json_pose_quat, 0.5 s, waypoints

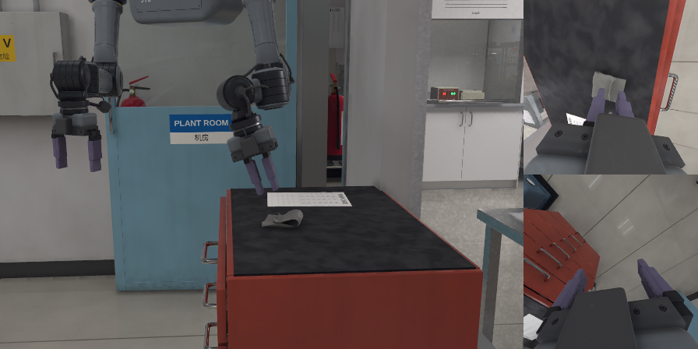R 463 -18 1039, 0 0 -100, 0 -100 0, 94. L 400 446 1013, -8 31 -95, 25 -92 -32, 23. Camera 1430 903 1271, -89 -41 -20, -41 91 -1
{"right": {"position": [0.463, -0.018, 1.039], "rotation": [0.000, -1.000, 0.000, 0.000], "gripper": 0.094}, "left": {"position": [0.400, 0.446, 1.013], "rotation": [0.159, -0.978, -0.131, 0.020], "gripper": 0.023}}

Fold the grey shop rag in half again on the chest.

{"right": {"position": [0.463, -0.019, 1.038], "rotation": [0.000, -1.000, 0.001, 0.000]}, "left": {"position": [0.396, 0.450, 1.013], "rotation": [0.158, -0.978, -0.131, 0.019], "gripper": 0.063}}
